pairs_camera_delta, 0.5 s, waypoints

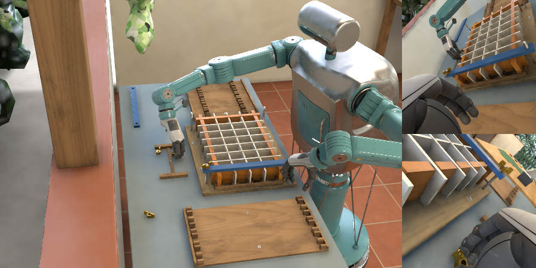R -90 73 1870, -2 83 56, 37 53 -76, 8, tips 15 34 124, 24 58 125, 6 57 125. L 291 149 1503, -2 82 57, 77 38 -52, 33, tips 15 -23 124, 24 -70 125, 7 -71 125. Base. Camera 1933, 2 -83 -56

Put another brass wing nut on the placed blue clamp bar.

R: position x=+21 y=-49 z=-41 rotation rx=-0.1 ry=+0.4 rz=+0.4 grip=-8 thumb thumb_x=+1 thumb_y=+15 thumb_z=-5 index index_x=-2 index_y=-8 index_z=-3 middle middle_x=+0 middle_y=-7 middle_z=-3 | L: position x=+0 y=+0 z=+0 grip=-1 thumb thumb_x=+0 thumb_y=+0 thumb_z=+0 index index_x=+0 index_y=+0 index_z=+0 middle middle_x=+0 middle_y=+0 middle_z=+0 | base forward=+0 left=+0 turn_left=+0.0
